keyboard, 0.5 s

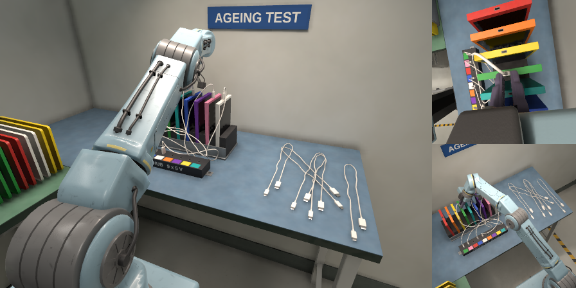R -158 223 948, -56 80 22, 37 0 93, 11. Camera 1271, 0 45 89, 100 0 0

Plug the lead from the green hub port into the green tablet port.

> f13 x11
